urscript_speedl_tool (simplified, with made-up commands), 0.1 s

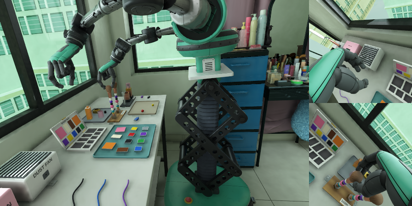R -261 218 919, 0 100 0, -99 0 -11, 25, tips 15 27 124, 24 68 125, 6 66 125, -10 42 56, -22 42 51. L -332 127 632, -1 100 0, 65 1 76, 24, tips 15 -27 125, 24 -67 126, 6 -67 125, -10 -40 66, -21 -39 60. Base. Camera 414, -3 34 94, 100 8 0

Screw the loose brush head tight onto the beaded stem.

right: speedl(in_tool([0.005, -0.002, -0.014, -0.03, 0.02, 2.01]), a=5)
right: rq_move(229)
right: set_thumb([-0.002, 0.026, -0.008])
right: set_index([-0.001, -0.011, 0.006])
right: set_middle([0.000, 0.000, 0.000])
right: set_ring([-0.001, 0.015, -0.005])
right: set_little([0.000, 0.000, 0.000])
left: speedl(in_tool([0.000, 0.000, 0.000, 0.00, 0.00, 0.00]), a=5)
left: rq_move(189)
left: set_thumb([0.000, 0.000, 0.000])
left: set_index([0.000, 0.000, 0.000])
left: set_middle([0.000, 0.000, 0.000])
left: set_ring([0.000, 0.000, 0.000])
left: set_little([0.000, 0.000, 0.000])
set_base([0.000, 0.000, 0.00])
